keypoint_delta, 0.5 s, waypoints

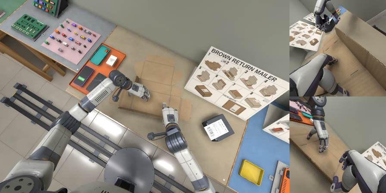R 121 753 138, -2 98 21, -1 -21 98, 30, tips 16 16 107, 16 78 108, 6 44 74, -10 40 66, -22 39 59. L -23 830 262, 3 100 1, -97 2 26, 96, tips 16 11 123, 21 -104 125, 4 -107 125, -13 -106 122, -28 -104 102. Base. Camera 1645, 2 95 31, 100 -2 0

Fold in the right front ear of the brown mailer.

R532500483492500513456490512t500500500i500499500m500499500r500500500l500500500 L503512499492496500491503497t498497501i500498500m501499501r500500500l500500500 B500500500
